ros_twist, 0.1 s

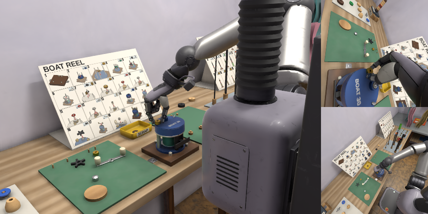R 399 -92 110, 0 -1 -100, 72 69 -1, 5, tips 11 26 104, 14 50 106, 6 37 53, -8 35 48. Base. Camera -158 409 429, 69 -64 -35, -69 -72 -5

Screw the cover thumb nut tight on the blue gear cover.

twist: {linear: {x: 0.007, y: -0.009, z: 0.001}, angular: {x: -0.01, y: 0.00, z: -1.17}}
gripper: {position: 0.000}
thumb: {thumb_x: 0.000, thumb_y: 0.000, thumb_z: 0.000}
index: {index_x: 0.000, index_y: 0.000, index_z: 0.000}
middle: {middle_x: 0.000, middle_y: 0.000, middle_z: 0.000}
ring: {ring_x: 0.000, ring_y: 0.000, ring_z: 0.000}
cmd_vel: {linear: {x: 0.000, y: 0.000}, angular: {z: 0.00}}
